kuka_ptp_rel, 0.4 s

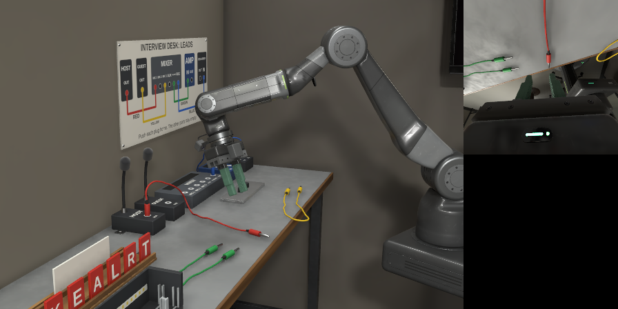R joints -47 49 57 15 93 38, 438 401 927, -41 -5 -91, 13 -99 0, 35. Torso joints 394. Base. Camera -569 1371 1342, 71 -67 -22, -69 -73 0

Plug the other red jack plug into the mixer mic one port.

PTP_REL {A1 3.47, A2 5.58, A3 -0.67, A4 7.93, A5 10.38, A6 -2.98}
